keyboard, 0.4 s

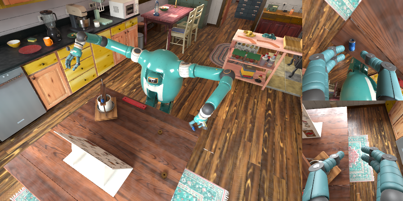R -561 648 1049, -34 75 -57, -86 0 52, 40, tips 0 -29 146, 12 28 147, -12 28 147. L 349 917 752, -5 97 25, -98 -1 -18, 36, tips 0 27 145, 12 -27 147, -12 -26 146. Base. Camera 1898, 2 67 74, 100 -3 0

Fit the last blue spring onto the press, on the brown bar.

L> a1 f35 w7 x1 thumb 0 3 1 index 0 -2 1 middle 0 -3 1
